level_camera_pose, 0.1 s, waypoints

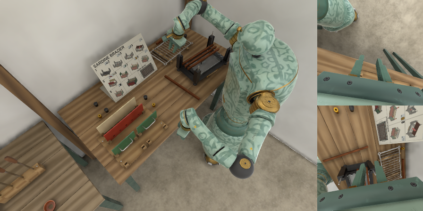R 54 803 893, -18 97 18, -68 -25 69, 25. L 110 976 403, 0 100 0, -61 -1 -79, 34. Base. Camera 1912, -3 85 52, 100 4 0
R514701473482597518432475569025 L527744351500600500439499421034 B500500500

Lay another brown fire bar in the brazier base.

R511713498482597518432475569025 L527744351500600500440500420034
